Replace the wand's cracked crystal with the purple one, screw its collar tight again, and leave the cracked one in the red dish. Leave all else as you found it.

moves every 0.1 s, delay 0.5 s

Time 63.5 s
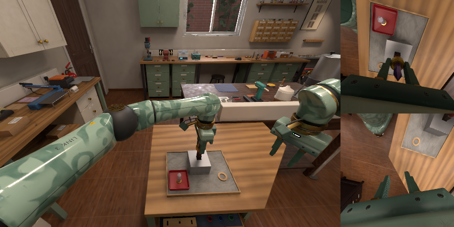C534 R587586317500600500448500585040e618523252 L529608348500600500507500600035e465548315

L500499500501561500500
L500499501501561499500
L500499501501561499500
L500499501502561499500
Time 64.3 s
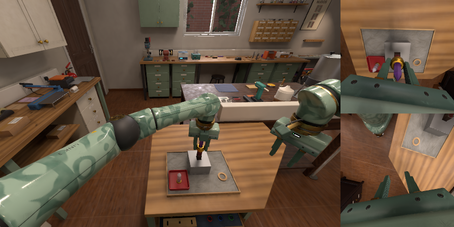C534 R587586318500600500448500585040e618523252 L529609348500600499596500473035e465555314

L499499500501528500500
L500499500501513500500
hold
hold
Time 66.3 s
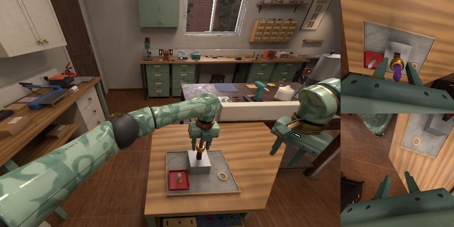C534 R587586317500600500448500585040e618523252 L529608348500600500599500515048e464553315

L500499499499455501500
L500499500500470500500
L499500500500485500500
L499500500500495500500
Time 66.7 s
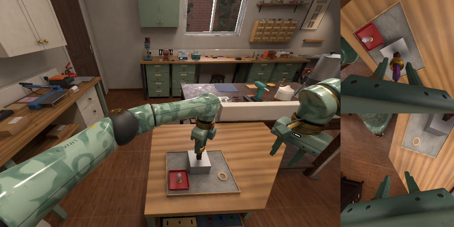C534 R587586317500600500448500585040e618523252 L529608348500600500553500585048e464550315

L500499499
hold
L500499499500500500460
L500500500500500500460
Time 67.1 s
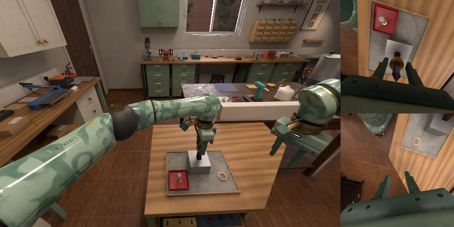C534 R587586317500600500448500585040e618523252 L529608348500600500490500599048e464547315

L500500500500500500460
L500500500500500500490
L500500499500504500490
L500500499501524500490
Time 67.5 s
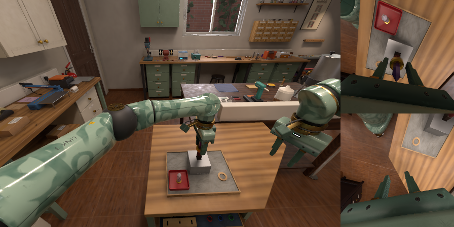C534 R587586317500600500448500585040e618523252 L529608348500600500485500599048e464547315

L499500499501546500500
L499500500500558499500
L499500500500561499500
L500500500501562499500
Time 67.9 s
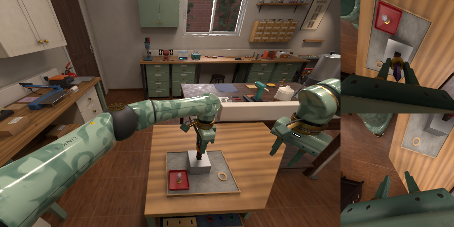C534 R587586317500600500448500585040e618523252 L529608348500600500485500599035e465547315

L500499500501562499500e501505499
L500499500501562499500
L500499500501561499500
L500499500502560499500
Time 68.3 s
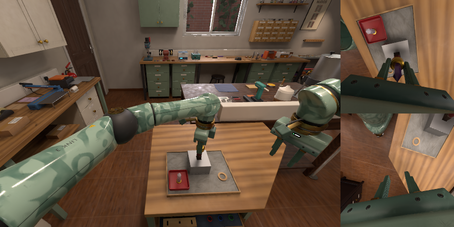C534 R587586317500600500448500585040e618523252 L529608348500600499549500587035e464550315

L500499500501557499500
L500499500501544499500
L500499500501529500500
L500499500501521500500
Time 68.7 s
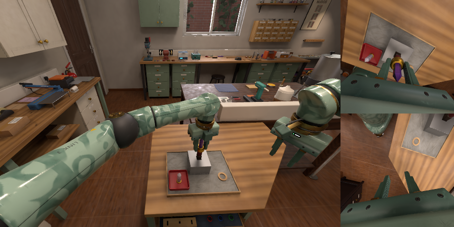C534 R587586317500600500448500585040e618523252 L529608347500600499599500516035e465553314

L499499500500519500500
L499499500500519500500
L499499500500519500500e499498501
L500499500501519500500
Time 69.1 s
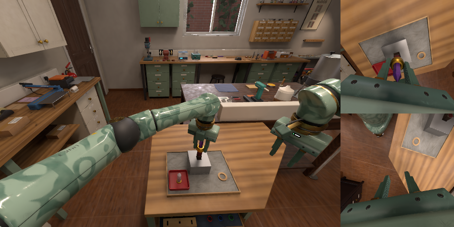C534 R587586317500600500448500585040e618523252 L529609347500600500583500444035e465556314

L500499500501519500500
L499499501501520500500
L499499501501520499500
L499499501501519500500
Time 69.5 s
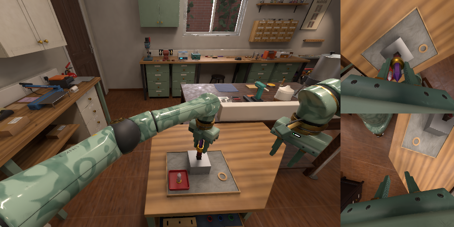C534 R587586317500600500448500585040e618523252 L529608347500600499564500423035e465556313

L500499501501518500500
L500500500500493500500
L499500500
hold
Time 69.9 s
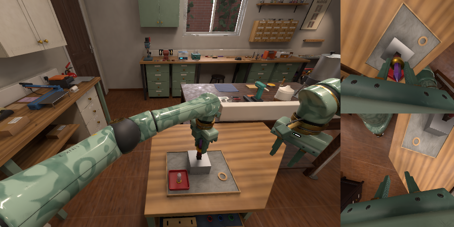C534 R587586317500600500448500585040e618523252 L529608347500600500542500409035e465556313

hold
L499500500500500500500
L499500500500500500525
hold
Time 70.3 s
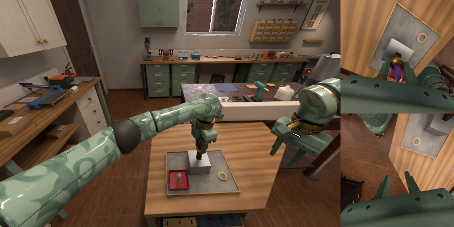C534 R587586317500600500448500585040e618523252 L529608347500600500538500407035e465557313

L499497500
L500491499
L500479499
L500466499
L500458499
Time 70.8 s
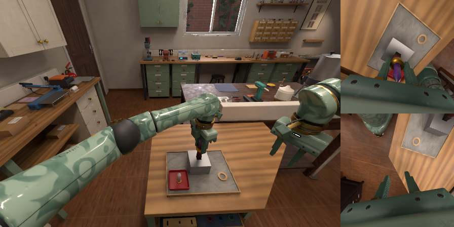C534 R587586317500600500448500585040e618523252 L529608347501600500538499408035e465557313

L500457499
L494464498
L485477496500500501500
L473488494
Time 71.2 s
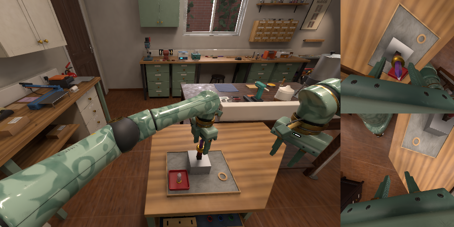C534 R587586317500600500448500585040e618523252 L529605347500600500539500408060e465555314

L462493491
L456493490
L456494489
L464495491
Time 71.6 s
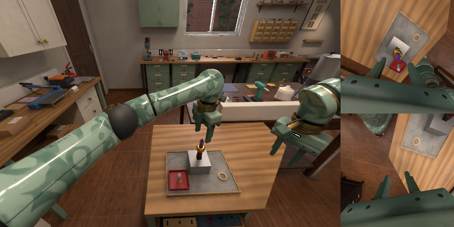C534 R587586317500600500448500585040e618523252 L528587347501600500539500408060e462545316

L478497494
L490498497
hold
hold
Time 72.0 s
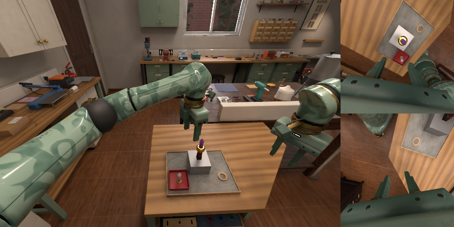C534 R587586317500600500448500585040e618523252 L515584344500600500539500408060e448544319

hold
hold
hold
hold
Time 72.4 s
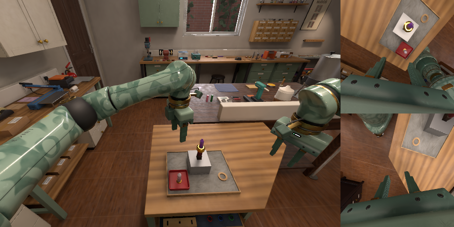C534 R587586317500600500448500585040e618523252 L504582342500600500539500408060e437544320

hold
hold
hold
hold
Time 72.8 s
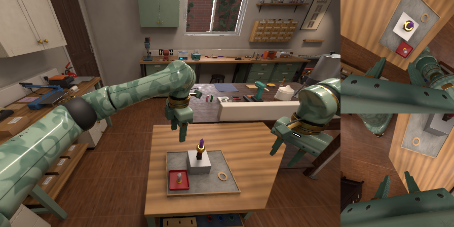C534 R587586317500600500448500585040e618523252 L504582342500600500539500408060e437544320

hold
hold
hold
hold
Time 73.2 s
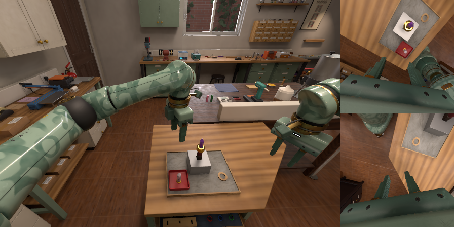C534 R587586317500600500448500585040e618523252 L504582342500600500539500408060e437544320

done
